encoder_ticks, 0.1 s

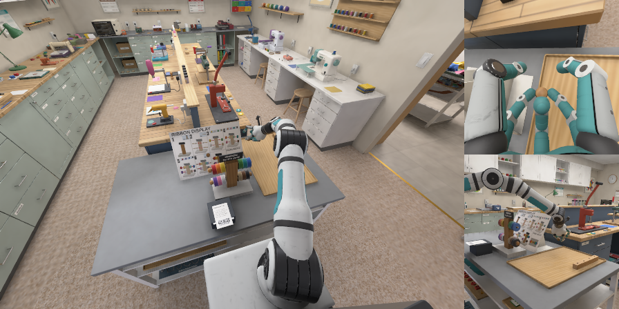R joints 25 67 54 52 49 82, 841 -200 111, 55 41 -73, -54 -49 -68, 46, tips 0 -53 147, 50 -17 147, 11 17 150, 13 -17 94, -19 -5 150. Torso joints 675. Base. Camera 22 162 844, 67 -20 -71, -28 -96 0
2335,2805,2661,2645,2610,2984,46,0,-53,147,50,-17,147,11,17,150,13,-17,94,-19,-5,150,675,0,0,2048

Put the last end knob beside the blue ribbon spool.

2354,2754,2740,2659,2644,3041,45,0,-53,147,51,-17,147,8,14,148,13,-17,93,-17,-4,148,675,0,0,2048
